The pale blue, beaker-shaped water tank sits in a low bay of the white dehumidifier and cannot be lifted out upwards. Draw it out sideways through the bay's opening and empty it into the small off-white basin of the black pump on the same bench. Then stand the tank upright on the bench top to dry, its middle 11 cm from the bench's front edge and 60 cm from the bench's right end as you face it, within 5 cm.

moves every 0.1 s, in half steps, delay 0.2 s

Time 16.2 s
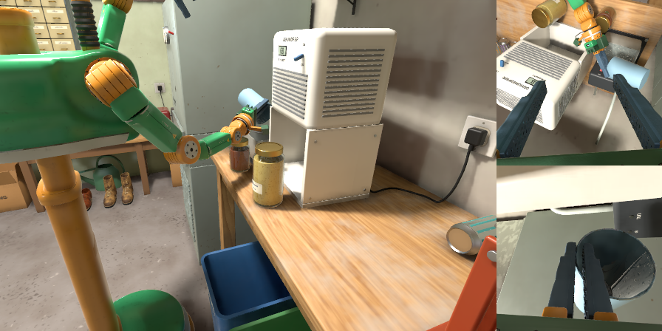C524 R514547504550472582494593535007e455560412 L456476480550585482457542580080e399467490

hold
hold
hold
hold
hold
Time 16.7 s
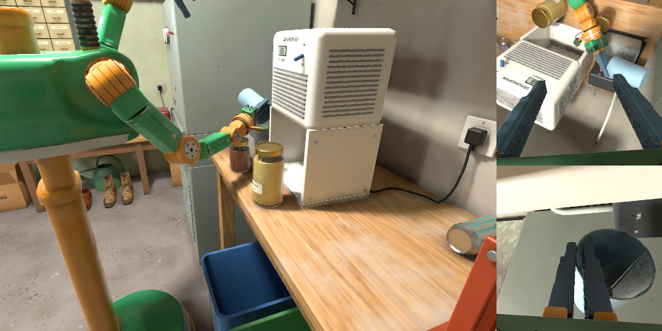C524 R514547504550472582494593535007e455561412 L456476480550585482457542580080e399467490

hold
hold
hold
hold
hold
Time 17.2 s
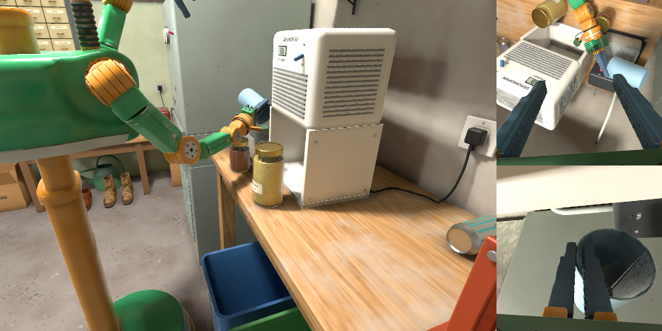C524 R514547504550472582494593535007e455561412 L456476480550585482457542580080e399467490

hold
hold
hold
hold
hold
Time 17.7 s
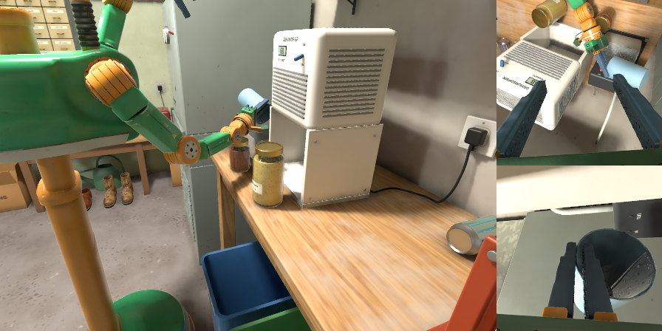C524 R514547504550472582494593535007e455561412 L456476480550585482457542580080e399467490

hold
hold
hold
hold
hold
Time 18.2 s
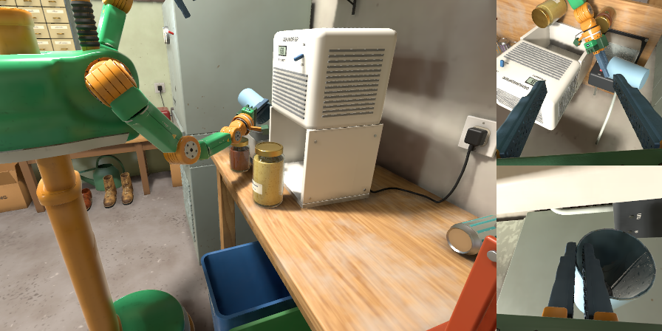C524 R514547504550472582494593535007e455561412 L456476480550585482457542580080e399467490

hold
hold
R497500499496500498500
R495500503491500493500
R490496503484500489500
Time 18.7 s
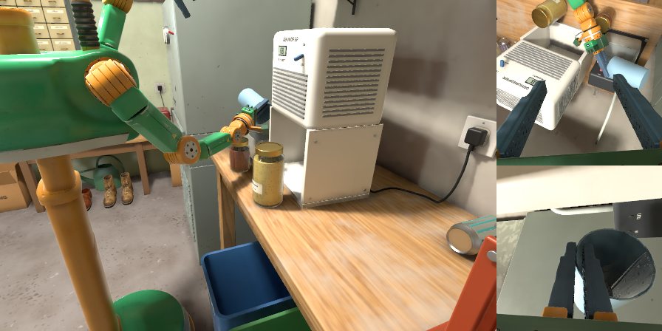C524 R514547504550472582494593535007e455561412 L456476480550585482457542580080e399467490

R488494503474500483500
R483488499466500478500
R477478493462500476500
R474470483460500472500e523494472
R473462474460500472500
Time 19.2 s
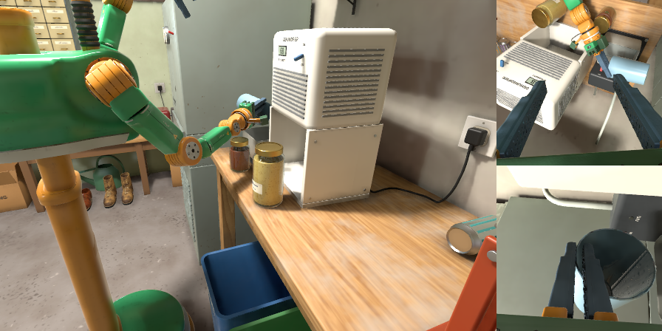C524 R511545505547486587509599511007e459561407 L456476480550585482457543580080e399467490

R471456466460500472500
R470452462459500473500
R469450456459500473500
R470450450460500475500
R474454445461500477500
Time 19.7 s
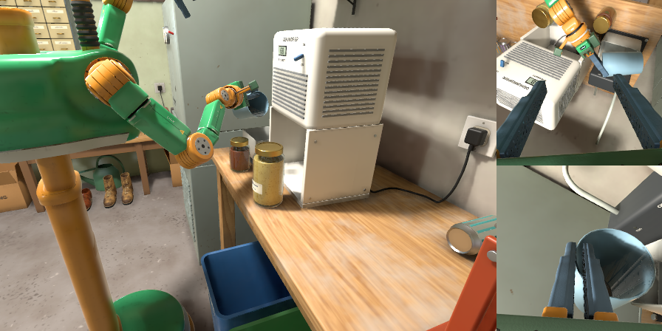C524 R503535497547510588534589471007e469553400 L456476480550585482457543580080e399467490

R478456439462500479500
R484462435465502481500e530446496
R492466432467502484500
R501470427470500488500
R507472419472502489500
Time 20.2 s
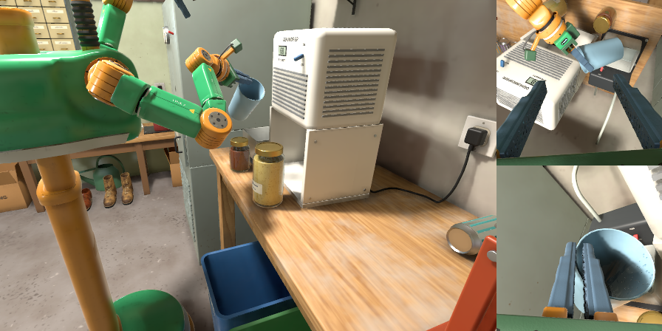C524 R497524481552531579550564442007e480538397 L456476480550585482457543580080e399467490

R514476410473504490500
R519480407474504492500
R526484403477508493500e501456427
R529488401478510494500e491452415
R532492402481514495500e481462418
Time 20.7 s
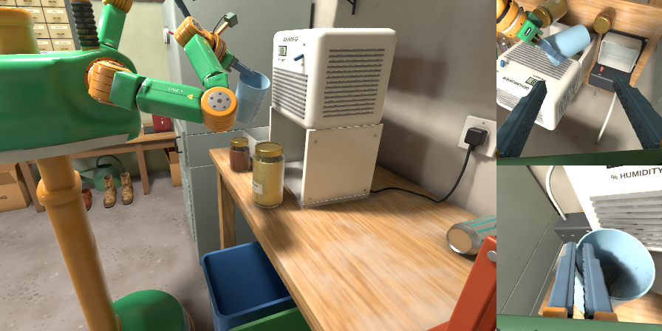C524 R500518457558545568554541427007e483526382 L456476480550585482457543580080e399468490

R535496402484516496500e475480431
R537502406484520496500
R538508408484522496500
R538512412485526498500
R539514416485528498500
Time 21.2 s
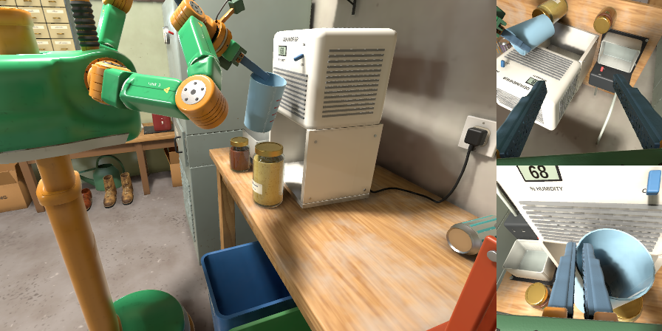C524 R509518433568552552545526415007e478521365 L456476479550585482457542580080e399467490

R539520421484530496500
R539524425485532495500
R540528430488534496500
R540534430487534498500
R547542426487536498500
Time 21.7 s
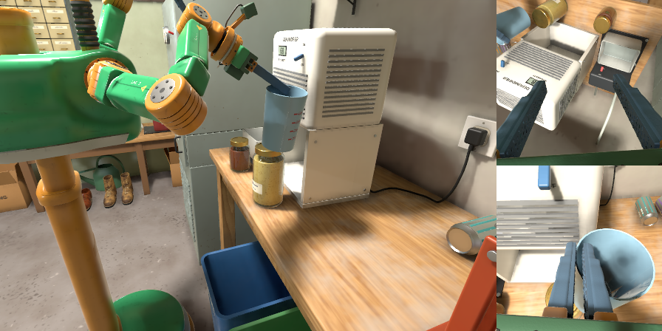C524 R522524408581555521519509402007e469520353 L457476479550585482457542580080e399468490

R552550420487540498500
R557560412487544498500
R556566411487544498500
R554570412490544499500
R551570414493540497500
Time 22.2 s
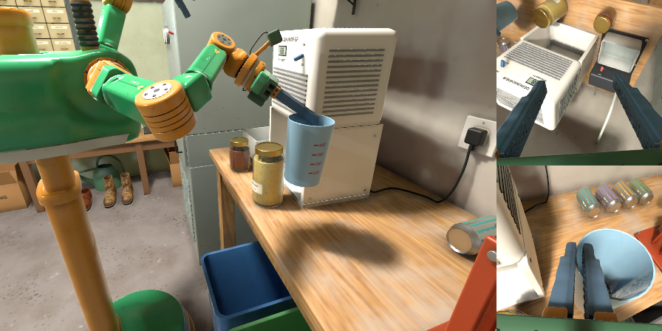C524 R535536389583554488487499401007e467522352 L457476479550585482457542580080e399467490

R546574417496536498500
R539576421498534497500
R532570432498528497500
R523562449499520498500
R515550466499514498500
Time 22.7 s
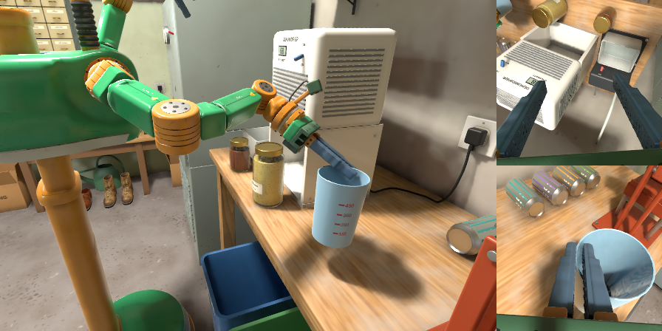C524 R551559364572552454450493414007e470531357 L457476479550585482457542580080e399467490

R507540480499508498500
R503528489502504499500
R500518496502502499500
R497508499
hold
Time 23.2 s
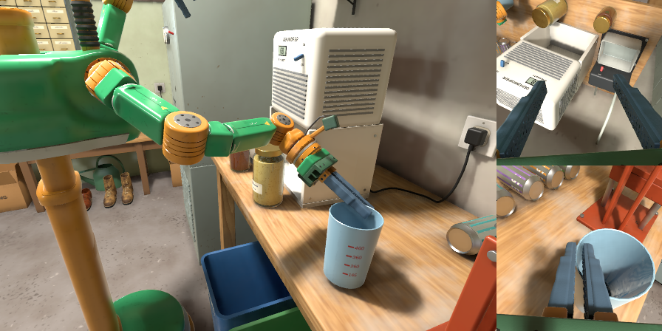C524 R555570357568551447442494419007e471535360 L457476479550585482457542580080e399467490

hold
hold
hold
hold
R497498502
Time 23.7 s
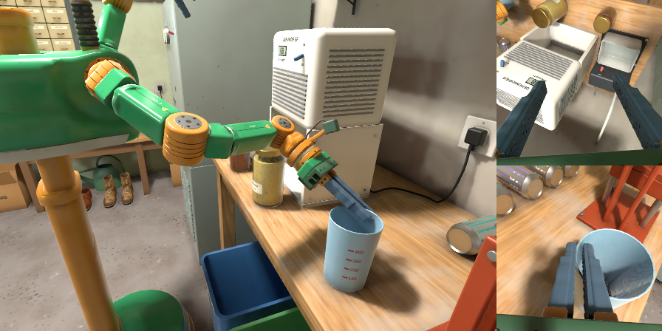C524 R555571356568551447442494419007e471535360 L457476479550585482457542580080e399467490

hold
R497496502498500501500
hold
hold
hold
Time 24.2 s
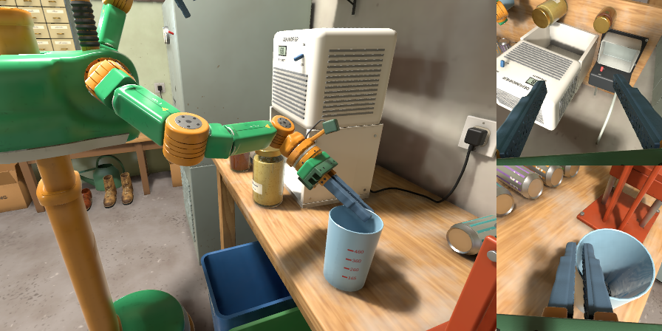C524 R555571357568551447442493419007e471535361 L457476479550585482457542580080e399467490

R497500499
R497504499
R497504502
R497504502
R497498499
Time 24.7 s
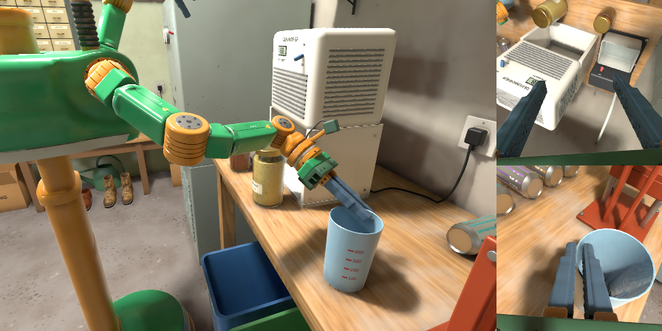C524 R555571357568551447441493419007e471535361 L457476479550585482457542580080e399467490

hold
hold
hold
R497498502
hold
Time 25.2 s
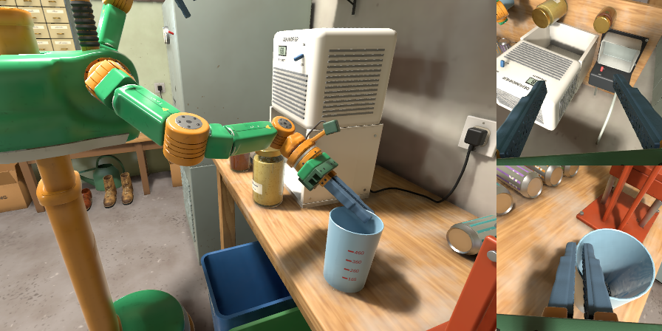C524 R555572356568551447442493419007e471535361 L457476479550585482457542580080e399467490

R497498502500500500528
hold
hold
hold
R497496502
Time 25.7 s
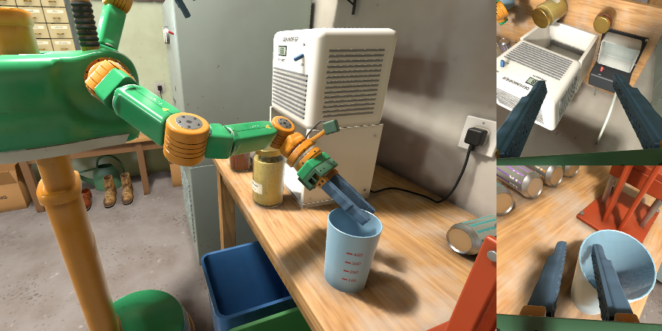C524 R555571357568551447442493419035e471535361 L457476479550585482457542580080e399467490

R491490505
R485478509
R477464516
R471452522
R464442526
